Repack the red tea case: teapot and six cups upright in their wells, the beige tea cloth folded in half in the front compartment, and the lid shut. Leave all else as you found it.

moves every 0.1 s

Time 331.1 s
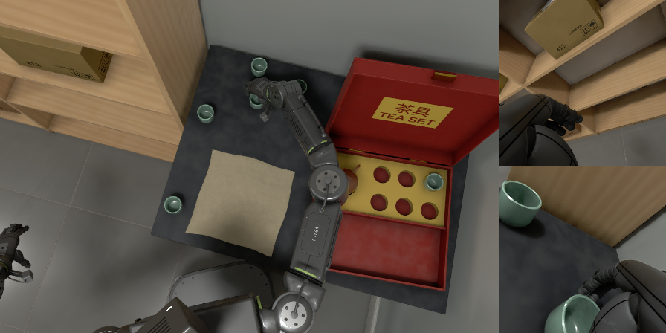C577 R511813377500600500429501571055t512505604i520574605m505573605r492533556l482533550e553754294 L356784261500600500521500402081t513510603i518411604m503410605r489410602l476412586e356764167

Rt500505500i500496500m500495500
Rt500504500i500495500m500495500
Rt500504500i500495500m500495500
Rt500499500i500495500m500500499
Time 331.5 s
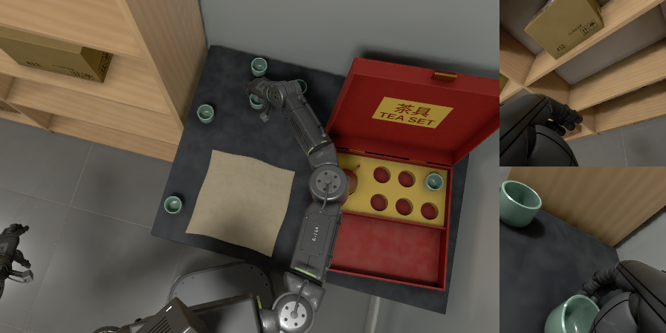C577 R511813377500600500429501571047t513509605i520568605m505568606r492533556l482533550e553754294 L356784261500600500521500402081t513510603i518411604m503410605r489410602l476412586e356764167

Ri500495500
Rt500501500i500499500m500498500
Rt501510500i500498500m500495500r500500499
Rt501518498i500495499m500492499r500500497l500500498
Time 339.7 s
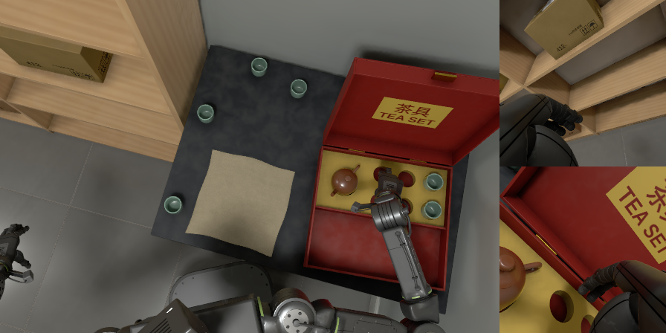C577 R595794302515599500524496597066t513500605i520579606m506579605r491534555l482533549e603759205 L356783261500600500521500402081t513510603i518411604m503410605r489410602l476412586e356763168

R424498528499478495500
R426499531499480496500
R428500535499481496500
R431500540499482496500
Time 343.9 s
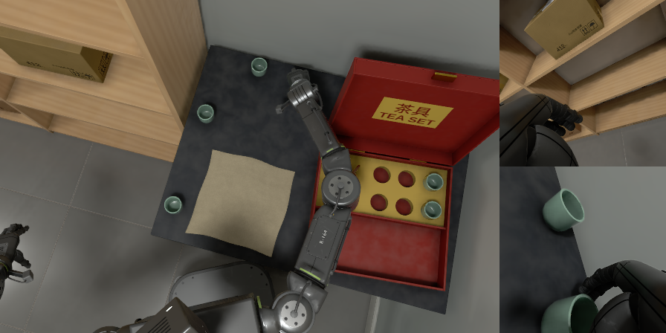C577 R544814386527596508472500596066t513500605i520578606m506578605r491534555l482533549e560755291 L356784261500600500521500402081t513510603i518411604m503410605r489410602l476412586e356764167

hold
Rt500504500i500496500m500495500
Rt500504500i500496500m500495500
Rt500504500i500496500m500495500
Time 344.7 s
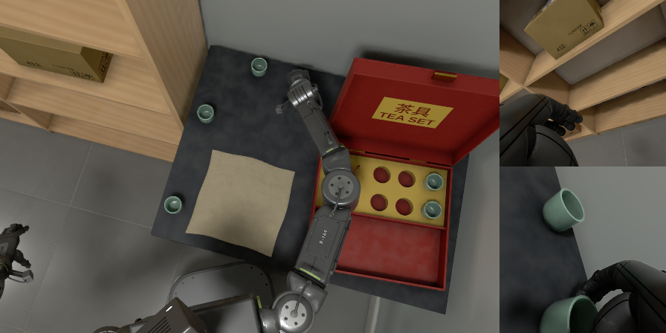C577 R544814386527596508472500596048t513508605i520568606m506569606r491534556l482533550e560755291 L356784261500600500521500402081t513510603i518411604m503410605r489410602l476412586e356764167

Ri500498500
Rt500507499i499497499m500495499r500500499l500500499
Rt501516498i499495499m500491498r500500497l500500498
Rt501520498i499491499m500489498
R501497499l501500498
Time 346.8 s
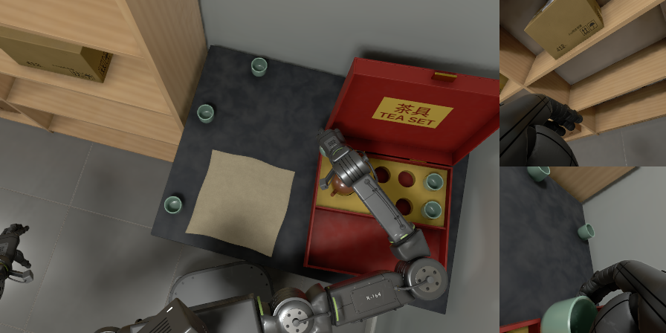C577 R560786329524596515449499586044t513510605i520566605m505567605r492535547l482535543e603751238 L356783261500600500521500402081t513510603i518411604m503410605r489410602l476412586e356764168

R572514469499488500500e507520444
R574517474499488500500
R574519479500488500500
R575520482500488500500
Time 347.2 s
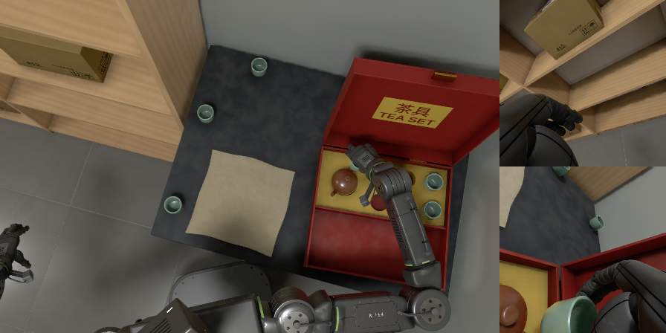C577 R582790320522596517438500579044t513510605i520566605m505567605r492535547l482535543e605757223 L356783261500600500521500402081t513510603i518411604m503410605r489410602l476412586e356763168

R575521484500488500500
R575522485500489500500e499508494
R574523487500489499500
R571522488500490499500
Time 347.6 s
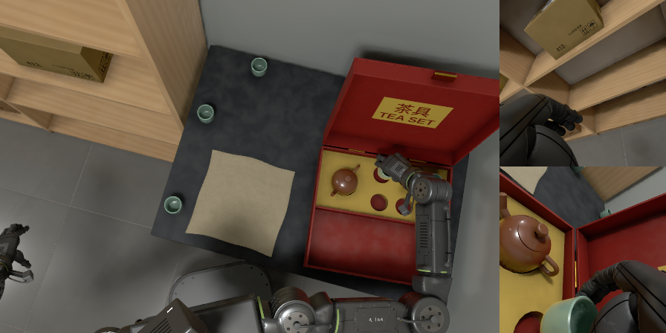C577 R608798315518596520428499569044t513510605i520566605m505567605r492535547l482535543e604759220 L356783261500600500521500402081t513510603i518411604m503410605r489410602l476412586e356763168

R560519490500492499500
R547515492500494499500
R529509495
R515504497
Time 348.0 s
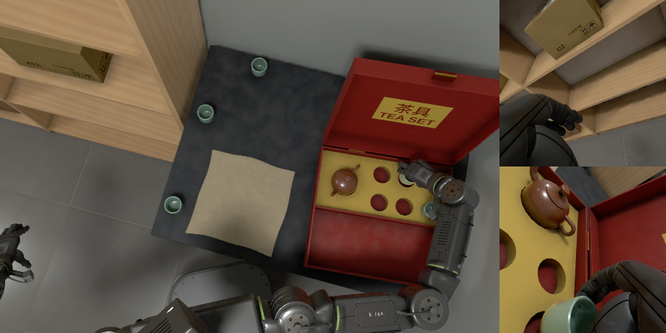C577 R624803312517596521423499564044t513510605i520566605m505567605r492535547l482535543e604759224 L356783261500600500521500402081t513510603i518411604m503410605r489410602l476412586e356763167

hold
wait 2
R500499500
hold
R500501500
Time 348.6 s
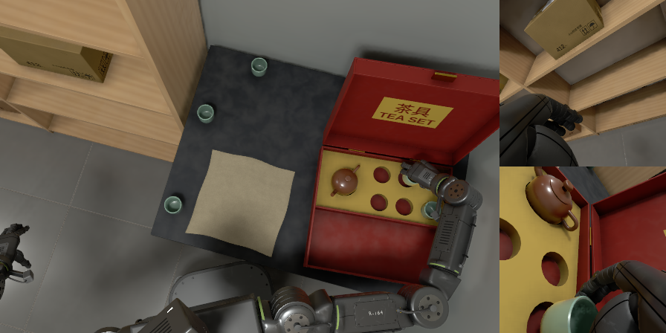C577 R625804312517596521423500563044t513510605i520566605m505567605r492535547l482535543e604759224 L356783261500600500521500402081t513510603i518411604m503410605r489410602l476412586e356763168

R499508500
R498516501
R498522501
R499523500
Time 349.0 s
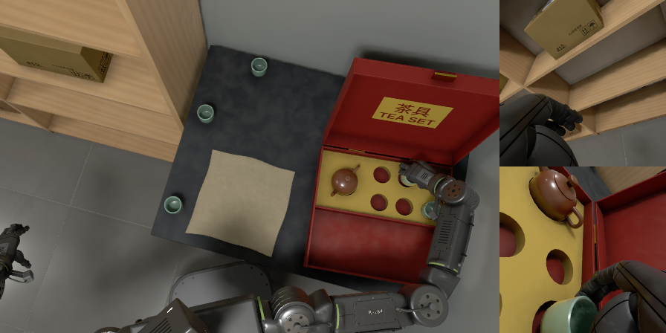C577 R625808312518596521423500563044t513510605i520566605m505567605r492535547l482535543e604759225 L356783261500600500521500402081t513510603i518411604m503410605r489410602l476412586e356763168

R499517499
R500510499
hold
Rt499519497r500501500
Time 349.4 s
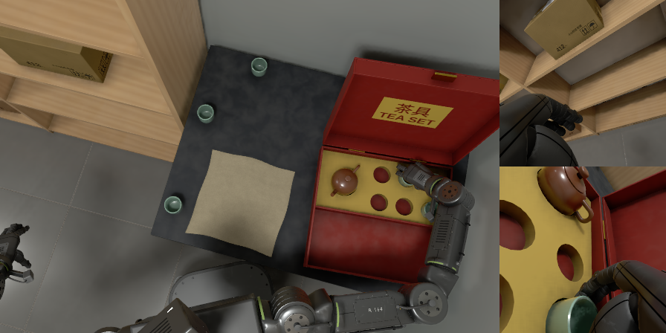C577 R625812312517596521423500563044t513510605i520566605m505567605r492535547l482535543e604759226 L356783261500600500521500402081t513510603i518411604m503410605r489410602l476412586e356763168

hold
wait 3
R499500500
hold
hold
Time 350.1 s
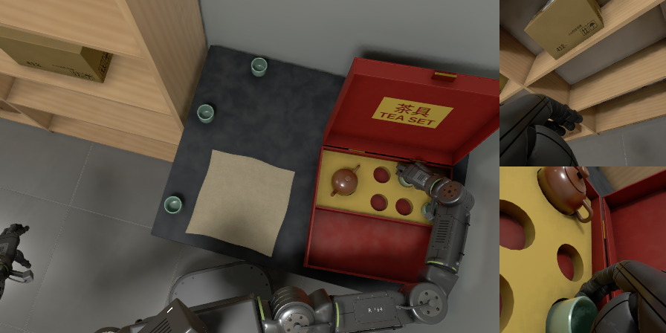C577 R625812312518596521423500563044t511510604i520566605m505567605r492536547l482535543e604759226 L356783261500600500521500402081t513510603i518411604m503410605r489410602l476412586e356763168

Rt502519497i500491499
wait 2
Rt501510499i499496499m500495499
Rt499500500i499500500m500500501
Rt500499500i499501500m500501500
Rt500499500i500502500m500502500
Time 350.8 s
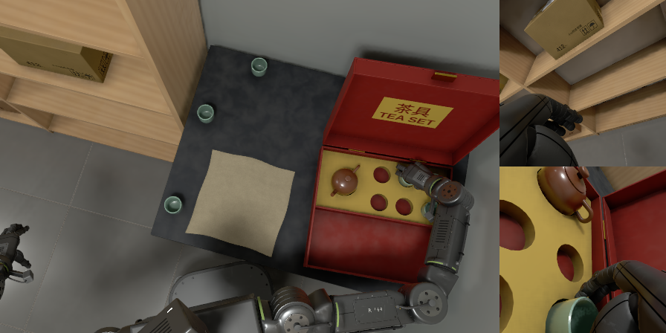C577 R625812312518596521423500563047t511507604i520566605m505568606r492536547l482535543e604759226 L356783261500600500521500402081t513510603i518411604m503410605r489410602l476412586e356763168

Rt500499500i500503500m500502499
Rt500498500i500503500m500503500
Rt501493500i500509500m500508500r500498502l500498502
Rt501493500i500510500m500509500r500498503l501498503
Rt501495500r500498506l501498505
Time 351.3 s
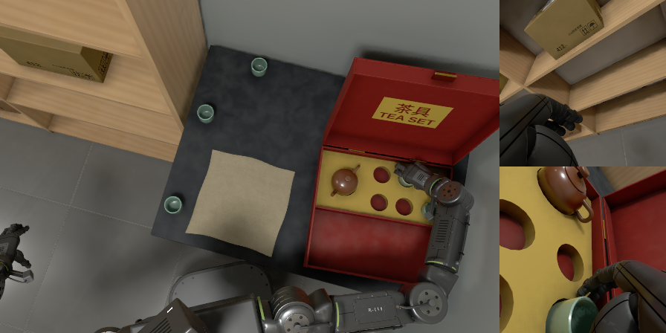C577 R625812312518596521423500563063t512501604i520577606m505577605r492534550l482533545e604759226 L356783261500600500521500402081t513510603i518411604m503410605r489410602l476412586e356763168

Ri500503500m500503500
R499493499
R499482499r500500502l500500501
R497472499500499500500r500500502l500500502
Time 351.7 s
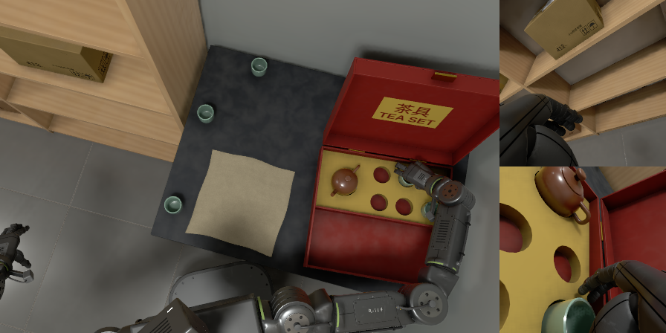C577 R625810312518596521423500563066t512500604i520579606m505579605r492534554l482533548e604759225 L356783261500600500521500402081t513510603i518411604m503410605r489410602l476412586e356763168

R492466499500498500500
R480465498499496500500
R463466497499494500500e500503489
R447470495498491500500
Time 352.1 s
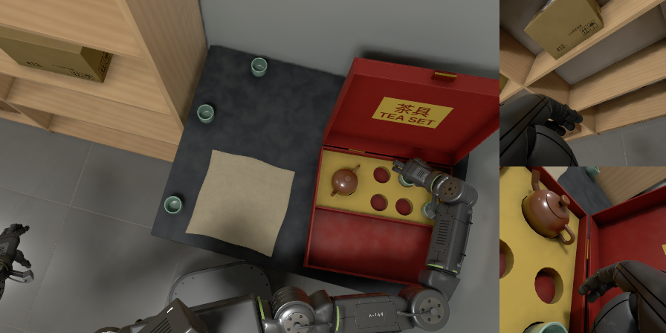C577 R618800312517596521420501560066t512500604i520578606m505579605r492534555l482533550e604758223 L356783261500600500521500402081t513510603i518411604m503410605r489410602l476412586e356763168

R436476493497489500500
R430482491497488501500
R427488490497487501500
R425492490497486501500
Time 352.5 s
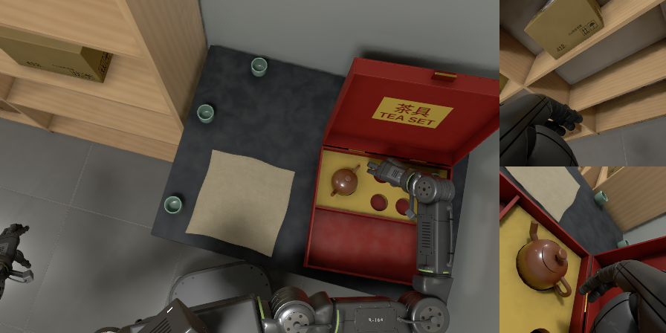C577 R597794310515597520413503550066t512500604i520578606m505579605r492534555l482533550e604759220 L356783261500600500521500402081t513510603i518411604m503410605r489410602l476412586e356763168

R424495490496486501500e500500504
R423498490496485501500
R423500490496485501500
R424502490496484502500
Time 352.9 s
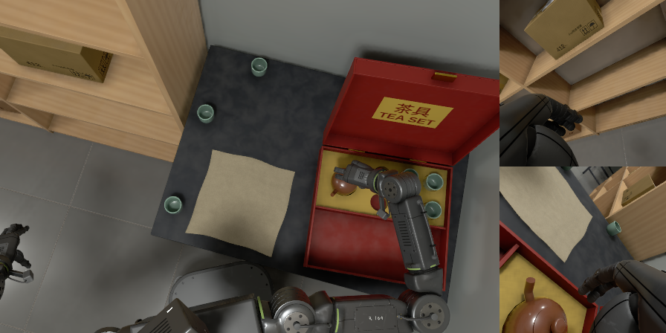C577 R574793308512598519407504536066t512500604i520578606m505579605r492534555l482533550e604758221 L356783261500600500521500402081t513510603i518411604m503410605r489410602l476412586e356763168

R424503489495484502500
R424504489495483502500
R424504489495483501500
R424505489496483501500
